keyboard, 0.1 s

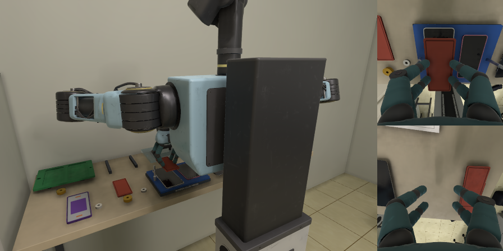R 489 399 1125, -1 100 -1, 82 1 57, 49, tips 19 -32 130, 19 33 131, -19 33 131, -19 -32 131. L -93 368 784, 0 100 0, 88 0 48, 36, tips 19 25 131, 19 -27 131, -19 -27 131, -19 25 131. Base. Camera 1267, 0 27 96, 100 1 0

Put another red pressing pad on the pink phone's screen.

R> d18 f5 w11 L> x15
